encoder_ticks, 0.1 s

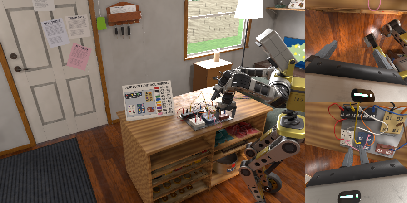R joints 77 17 -75 104 58 -92 98, 465 13 209, 40 13 -91, -25 -94 -25, 20. L joints -49 137 39 130 -78 57 -155, 330 190 170, 0 0 -100, -72 -70 0, 110. Torso joints 359. Base. Camera 78 1572 990, 46 -77 -45, -87 -49 -5
2927,2244,1194,3232,2710,996,3167,20,1492,3612,2495,3531,1157,2699,290,110,359,0,0,2048

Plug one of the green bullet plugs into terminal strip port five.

2943,2272,1228,3228,2776,990,3188,20,1493,3613,2497,3532,1159,2700,289,110,359,0,0,2048
